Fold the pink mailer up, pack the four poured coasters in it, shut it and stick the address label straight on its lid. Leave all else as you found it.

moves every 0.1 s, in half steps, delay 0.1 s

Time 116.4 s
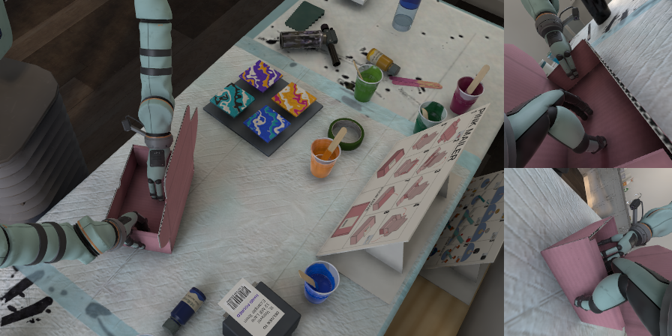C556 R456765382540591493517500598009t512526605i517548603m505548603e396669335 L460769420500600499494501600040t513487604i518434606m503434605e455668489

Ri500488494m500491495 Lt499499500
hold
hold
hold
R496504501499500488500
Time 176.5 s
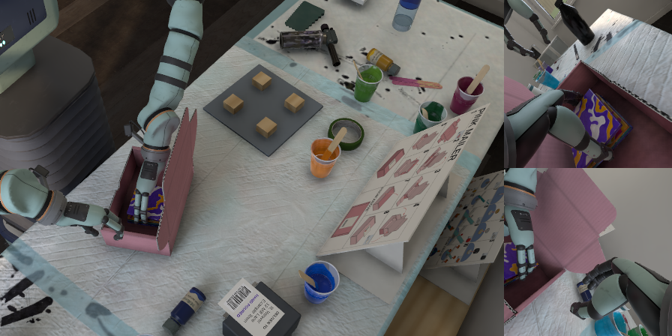C556 R443732369521598498598479492034t513516605i518562605m503562605e353657345 L457764408500600500520500598080t514503605i520392594m504399602e477677489

Lt499504499m500495499
Lm500499500
Lt499497501m500501500
hold
hold
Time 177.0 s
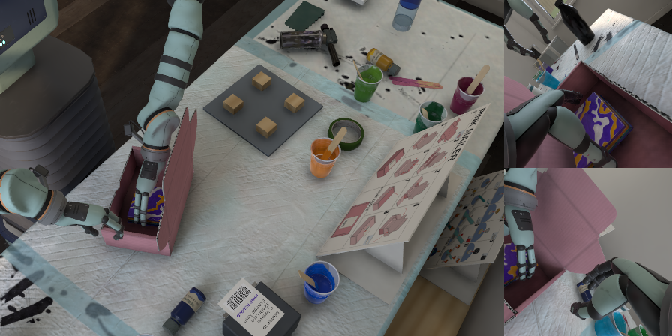C556 R443732369521598498598479492034t513516605i518562605m503562605e352657345 L457763408500600500520500598080t513513602i520392594m504391601e477677489

hold
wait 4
L497496505
hold
hold
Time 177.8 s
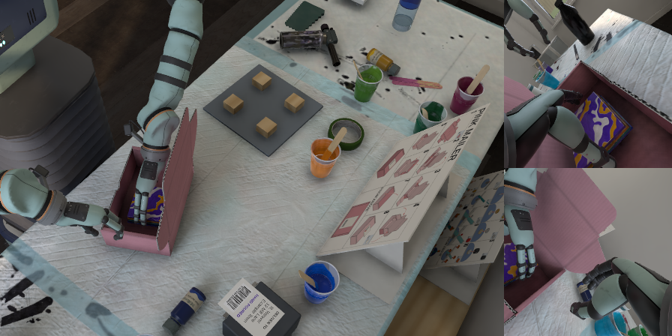C556 R443732369521598498598479492034t513516605i518562605m503562605e352657345 L457763408500600500520500598080t513512602i520392594m504392600e478677489

R516458492t500499500i500501500m500501500 L497468503t500491502i498512507m500521505
R536420478 L499436502t500486502i497526511m500526505e504444499
R542406477 L502412508t500483502i498528510m500527504
R542404477 L502400514498496501500i499523505
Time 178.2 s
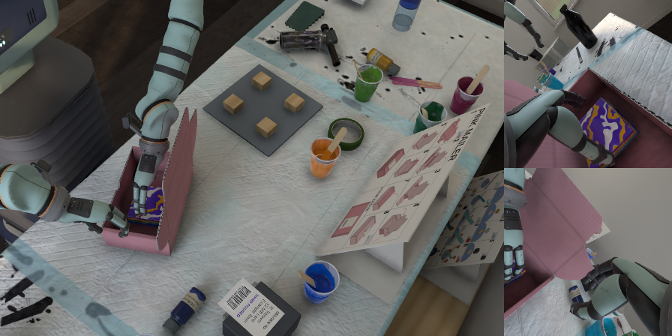C556 R448721366521598499598479492035t513515605i518563605m503563605e353652346 L457754408500600500520500598079t513503604i518409603m504413605e478671489

R542404477 L506398530494490502500t500492500i500516501m500511500
R538412478 L512400545490484503500t500495500i500512500m500511500
R524446490 L514404552488482501500t500495500i500511500m500512500
R508480500 L514404554486482502500t500494500i500505500m500510500
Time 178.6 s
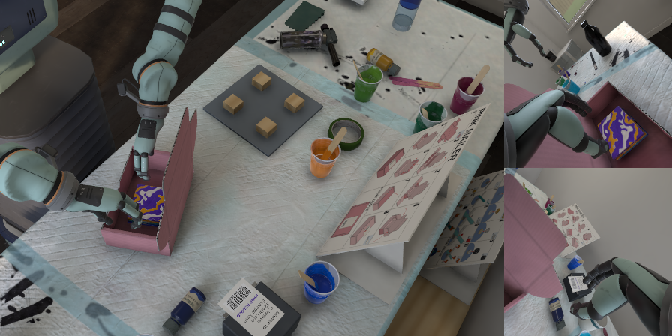C556 R457703361521598499597479492036t513515605i518563605m503563605e356640350 L459732415500600494511506599050t513492605i518430605m504428606e482656500

L516404554486482502500t500494500i500505500
L516406554488482501500t500499499i500503499m500502499
L515406552488480501500t501487498i499512498m500506498
L513412548488482503500t500498500i500501500m500501500
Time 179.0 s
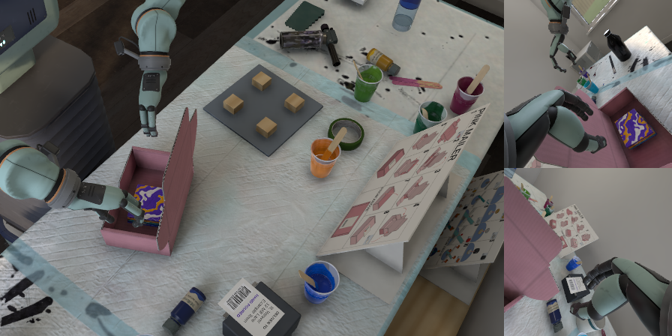C556 R457702361521598498598479492036t513515605i518563605m503563605e357639350 L463712426501599484497516599038t513487605i518437605m504436605e483648520

R499496502 L508444531494490502500t501491499i500505500m500503500
Lt500504500i500495501m500498501
hold
hold
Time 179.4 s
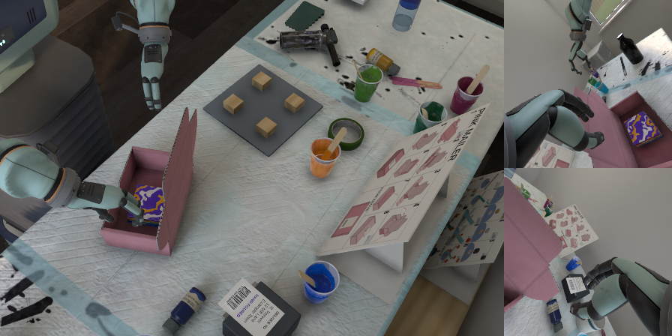C556 R457702361521598498598479492036t513515605i518563605m503563605e357639350 L464702431502598480491520597030t513481604i518440605m504438605e481642530

L499498502
hold
hold
R497496503
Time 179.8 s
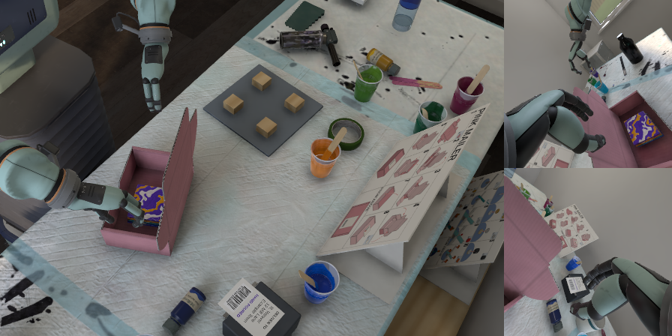C556 R457702361521598498598479492036t513515605i518563605m503563605e357639350 L464702431502598480491520598035t513485604i517437605m504437605e481642530

hold
hold
B500499501
B500492509
B499479524
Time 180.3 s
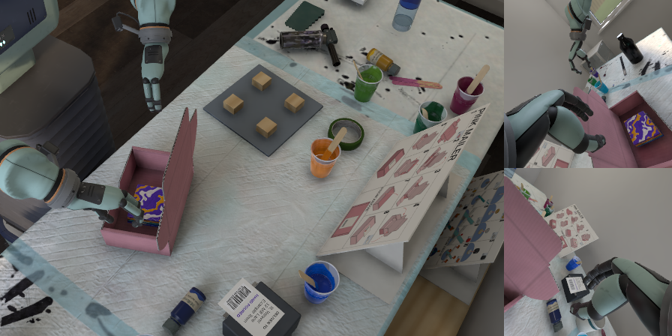C556 R457702361521598498598479492036t513515605i518563605m503563605e357639350 L464703431502598480490520597035t513485604i517437605m504437605e481642530

B499464540
B499453553
B499446560
B499443562
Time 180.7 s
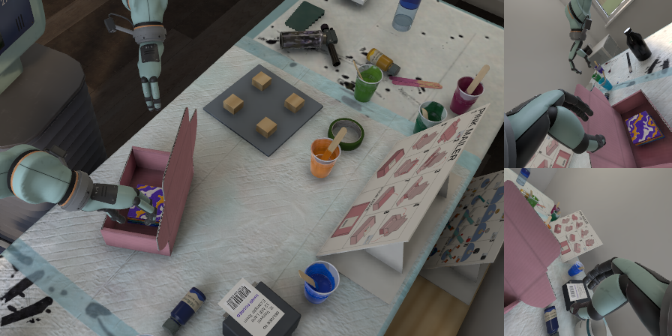C556 R463702360521598500598479503036t513515605i518563605m503563605e364640337 L462702431504598480479520596035t513485604i517437605m504437605e467642530

B500446560
B500453553
B499465540
B499479524
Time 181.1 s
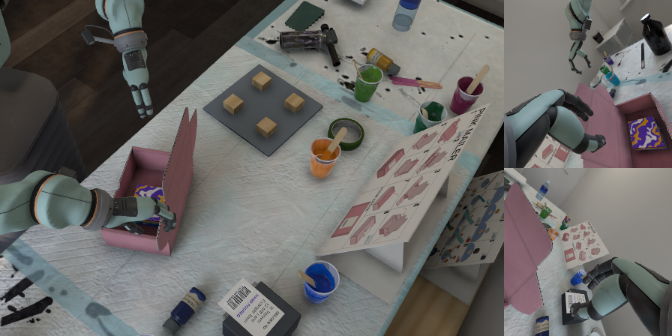C556 R472702357520598505596479521036t513515605i518563605m503563605e379639319 L458702426508598482463520591035t513485604i517437605m504437605e446642527

hold
hold
hold
hold
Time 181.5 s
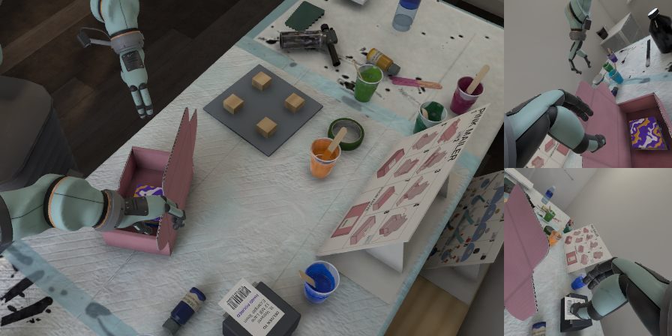C556 R474702358520598505595479525036t513515605i518563605m503563605e383639315 L458703427509598482459520589035t513485604i517437605m504437605e440642527

hold
hold
hold
hold
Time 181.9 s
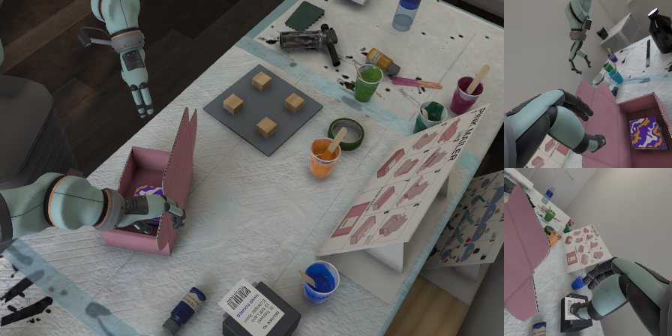C556 R474702358520598505595479525036t513515605i518563605m503563605e383639315 L458703426508598482459520589035t513485604i517437605m504437605e441642526

hold
R495500503497490488500 L504502509489508490500
R492504502495480474500 L510506514479516483500
R490504503494478470500 L511506518476518479500
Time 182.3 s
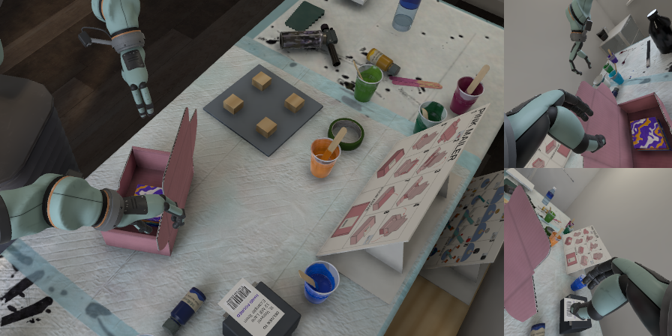C556 R474702358523597505593476528036t513515605i518563605m503563605e382640314 L458703427511597479462524589035t513485604i517437605m504437605e441644528

R490506503493476473500 L511506520476518479500
R490506503493476473500 L511508520478520479500
R492506502495476472500 L513508517480522478500
R492506500493474473500 L512508515482522478500
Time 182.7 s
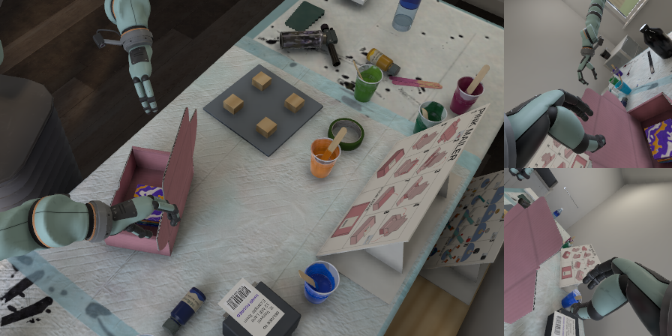C556 R473704358543590506580459545036t513515605i518563605m503563605e377648310 L462704430521589460480544588035t513485604i517437605m504437605e438655538

R492506500491474473500 L513510517484522477500
R492506500492474475500 L513510517484524477500
R494506500492472477500 L513508517486524477500
R494506502492472477500 L515508517490524476500
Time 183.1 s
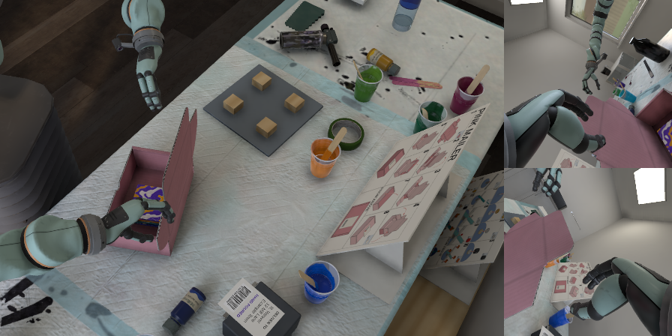C556 R472705358558581511560449561036t513515605i518563605m503563605e372658306 L465707433528579445504556583035t513485604i517437605m504437605e435663543

R494506502490472478500 L515508517492526475500
R494506502489470480500 L515508517494528477500
R494506502489470480500 L515508517498528476500
R494506500489470482500 L517508516500528477500
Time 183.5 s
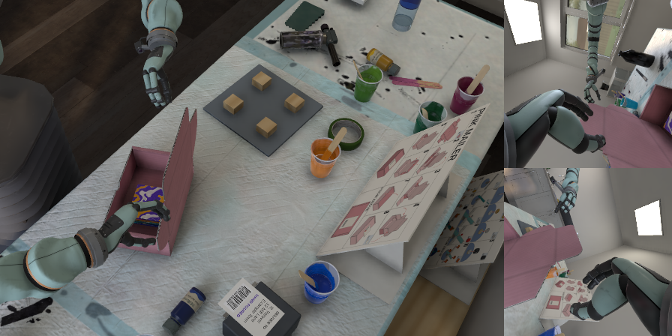C556 R471707359567572520536446576036t513515605i518563605m503563605e371665305 L469709437529570434531558575035t513485604i517437605m504437605e435664543

R494506500487470483500 L517506516501528479500
R494506502488470485500 L517508516503528481500
R494506502486468487500 L517508516507528480500
R496504501487468489500 L519506516510530481500
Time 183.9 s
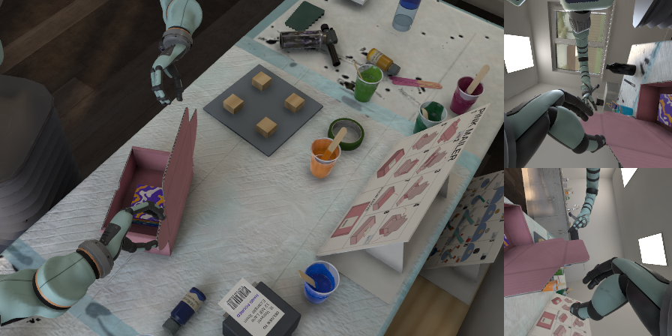C556 R471709359570565530510450586036t513515605i518563605m503563605e373668306 L473711440526566429556550566035t513485604i517437605m504437605e437663540

R496504499485468489500 L519506518512530484500
R494506502485468491500 L519506516515530488500
R494506502486466493500 L519506516520528489500
R496504501484466496500 L521506517522528490500
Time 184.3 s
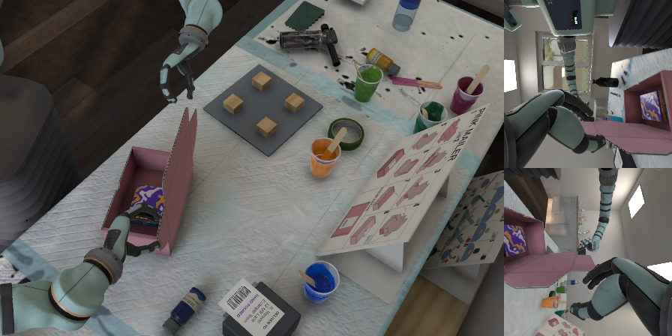C556 R470710359567563540484460590036t513515605i518563605m503563605e378669307 L477713444518569430575536555035t513485604i517437605m504437605e442661533

R496504501483468498500 L521506517523526494500
R496504501484468500500 L521508515526524497500
R497504503484466502500 L518508514525522500500
R497504503485466504500 L510518499516514500500
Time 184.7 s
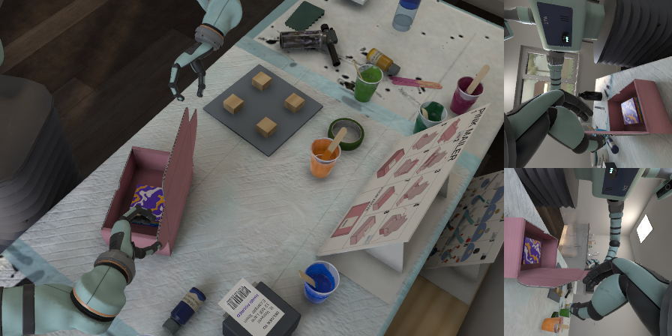C556 R469712359557566548460471587036t513515605i518563605m503563605e386669310 L481716448508580440587524543035t513485604i517437605m504437605e446658523

R497504503484468508500 L502526485
R495504505483470513500 L498518486
R496504507483472515500 L497504495500500500500
R498504507484472517500
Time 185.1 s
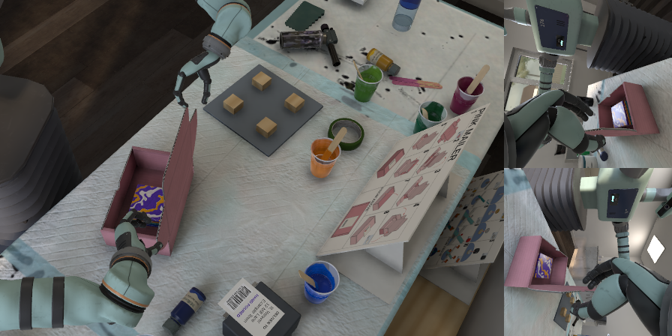C556 R468714359540575552440478577036t513515605i518563605m503563605e396668315 L483720446504584446589521539035t513485604i517437605m504437605e449660516

R498506507484474517500
R502518514488484511500
R505526519
R502518514
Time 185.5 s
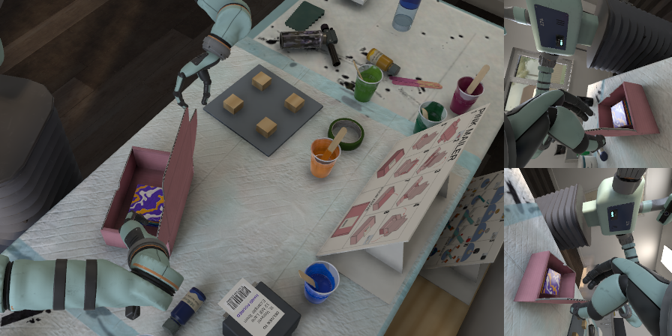C556 R468718361523584549430479568036t513515605i518563605m503563605e406668322 L483720446504584446589521539035t513485604i517437605m504437605e449660516

hold
hold
hold
hold
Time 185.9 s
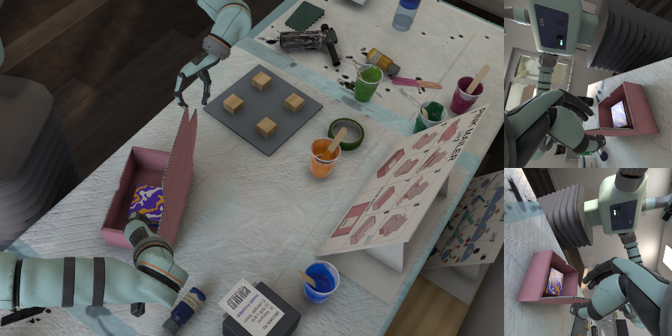C556 R468720362522584549430479568036t513515605i518563605m503563605e407669323 L483720446504584446589521539035t513485604i517437605m504437605e449660516

hold
L498498501
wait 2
R501514510 L497514490
R505530519 L496530478
R508536523 L497534474
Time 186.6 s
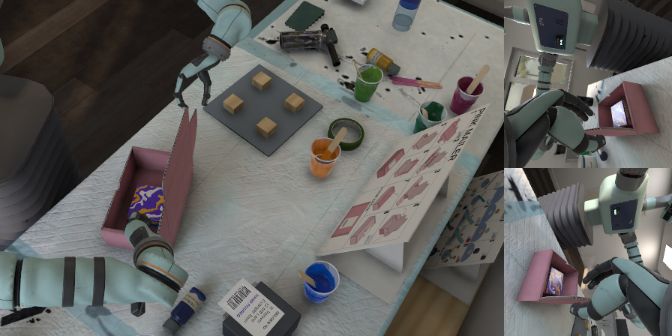C556 R468722363522584549430479568036t513515605i518563605m503563605e407670324 L483722445504584446589521539035t513485604i517437605m504437605e449661515

R507532519500500500500 L498532476
R501518512 L496518486
R498504507500500500500
hold
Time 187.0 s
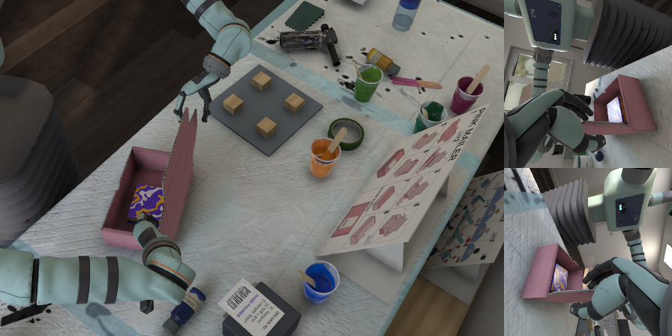C556 R470729367522584549430479568036t513515605i518563605m503563605e410674327 L483729440503584446589522539035t513485604i517437605m504437605e451666511

hold
Rt500503500i500497500m500497500 Lt500497500i500503500m500503500
R498496501t500506500i500495500m500495500 Lt500495500i500505500m500505500
Rm500495500 Lm500505500
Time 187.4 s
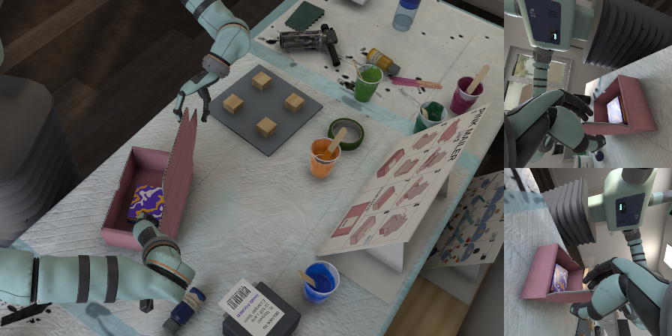C556 R470729367522584549430479568035t513515605i518563605m503563605e410674327 L483729440504584446589521539035t513485604i517437605m504437605e451666511

Rt500505500i500495500m500495500 Lt500496500i500505500m500505500
Rt500505500i500495500m500495500 Lt500497500i500505500m500505500
Rt500505500i500495500m500495500 Lt499497500i500505500m500505500
Rt500505500i500495500m500495500 Lt499497500i500505500m500505500
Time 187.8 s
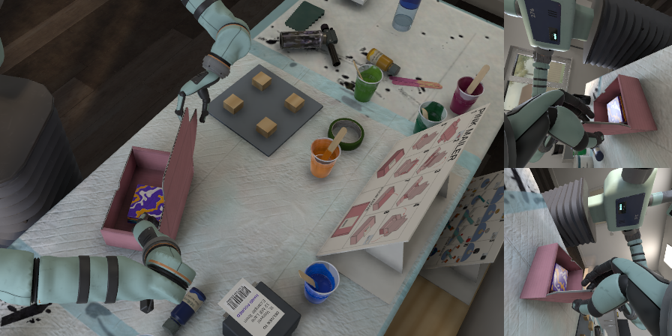C556 R470729367522584549430479568023t513521605i518557605m503557605e410674327 L483729440504584446589521539023t513480604i517443605m504443605e451666511

Rt500505500i500495500m500495500 Lt500497500i500505500m500505500
Rt500505500i500495500m500495500 Lt500497500i500505500m500505500
Rt500505500i500495500m500494500 Lt500497501i500505500m500506500
Rt500505500i500495500m500499500 Lt500496501i500505500m500504500
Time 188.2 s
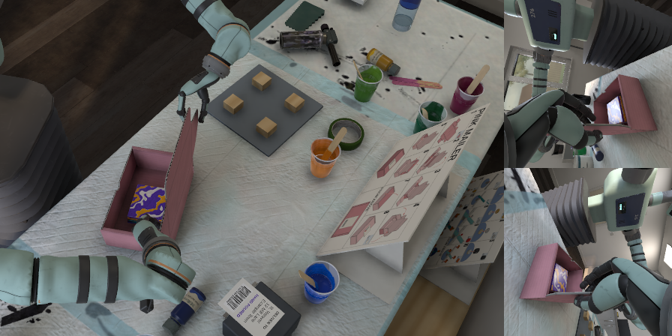C556 R470729367522584549430479568012t513527605i518551605m503551606e410674327 L483729440504584446589521539015t513477604i517449605m504449606e451666511

Rt500500499i500495500 Lt500496500i500506500m500500499
Rt500500499i500494500 Lt500494500i500506500
Rt500504499i500497500m500497499 Lt501492498i500504498m500504498
Rt501517495i499492496m500493497 Lt502480493i499511494m500510497
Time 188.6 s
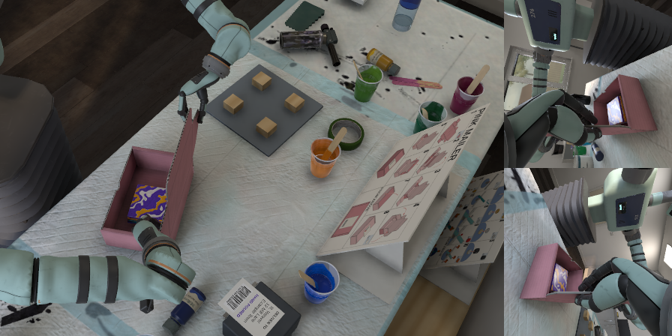C556 R470729367522584549430479568008t513528605i518545606m503551606e410674327 L483729440504584446589521539008t513473605i517455606m504450605e451666511

Rt503528488i499486491m500489495 Lt504471485i499517489m500515494
Rt504531484i499484490m501488494 Lt504469482i499517489m501516492
Rt505531483i499483490m501487493 Lt505469483i499517490m501516492
Rt506531483i501482490m501487494
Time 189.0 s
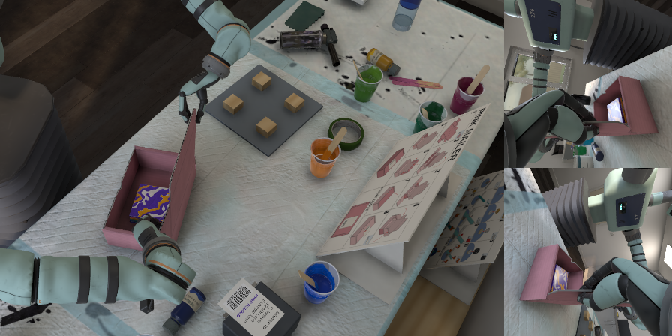C556 R470729367522584549430479568000t511533604i515542603m503549605e410674327 L483729440503584446590521539000t511468603i517460603m501453605e451666511

Lt506471484
Rt507530483 L496496501500498500500m499513493
R492496502502504499500m501487493 L492496502500496500500
R488496503502506499500 L488496503500494500500
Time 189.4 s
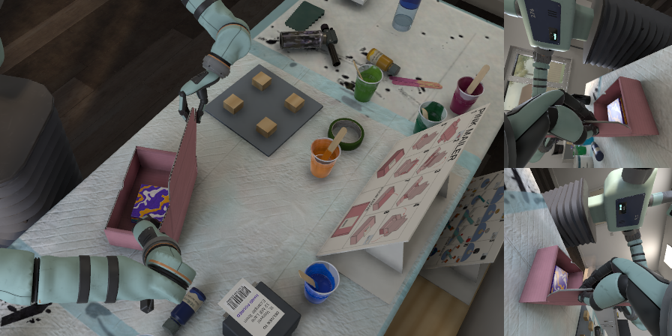C556 R470729367522584549429479568000t511534604i517542604m503549605e410674327 L483729440504584446589521539000t512468603i518460603m507455605e451666511

R485496504500508500500 L484498502498492501500
R483496506500510500500 L482496501498490501500t508470483i498515491
R480496511502512499500 L477496500498488501500
R477496514504516499500 L475496498498484501500
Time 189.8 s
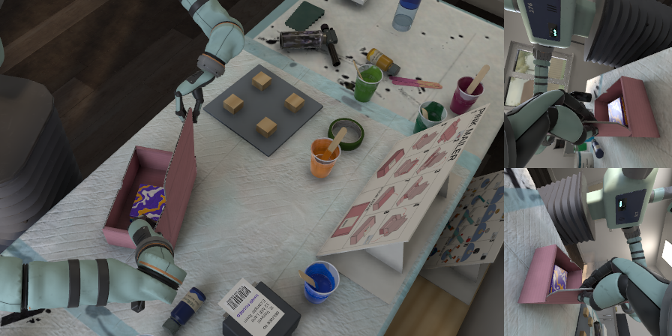C556 R468729367525584548434478571000t511534604i517542604m505548605e406674323 L481729441507584446587522544000t511468603i518461603m503454605e449665515

R476496519504522499500 L471496493496478501500
R477496523504526499500 L470496489496474501500
R479496524504526499500 L472496487496474501500e490494525
R484496525506526500500 L475496484494474502500i498519489m501510494e491496521
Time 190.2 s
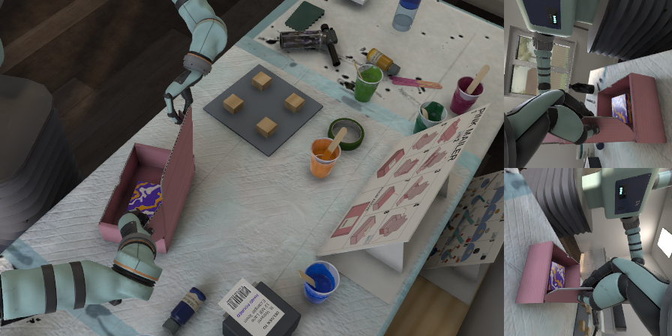C556 R463729370533583546445477581000t512534604i517542604m505548605e397674316 L476729439515583446579523557000t513467603i518459604m503457604e447663523

R488496526506530500500e473496484 L479498483494470502500
R489498528506534498500 L480498480494466502500t502472485i498522487m501507495
R491498527506536498500 L482498478494466500500
R494496526506534498500 L484498477494466500500
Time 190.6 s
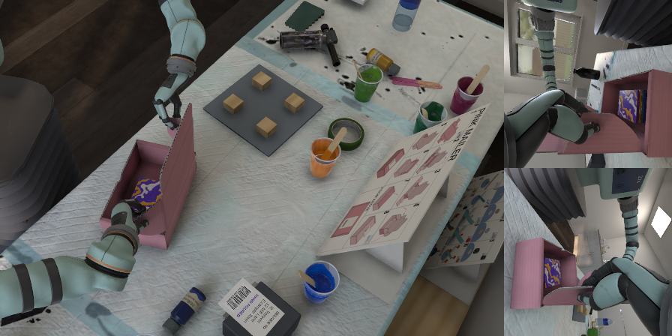C556 R461729375543581540465474590000t512534604i517542604m505547604e390673312 L472729436527581449563525573000t516467603i517457605m502459603e444662529

R499498527506534498500t506530483i499480488m499491495 L486498477494468502500
R501496527503532497500 L490496478494468502500
R502496524503530497500t504528484i499477487 L493496479494470500500
R503496520506526498500t503528484i499477486m501493496 L493496481494476500500
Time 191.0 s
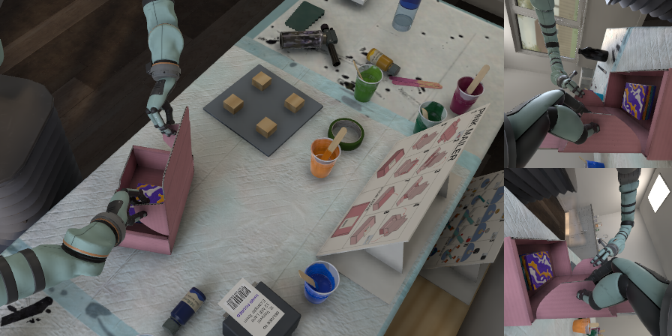C556 R461729380552580530489471595000t515535603i517545605m503545604e385672310 L470729431539580455542528586000t515467603i517457605m502458604e443664531

R500496515504514499500 L495496487494486500500t501472485
hold
R500496506
hold
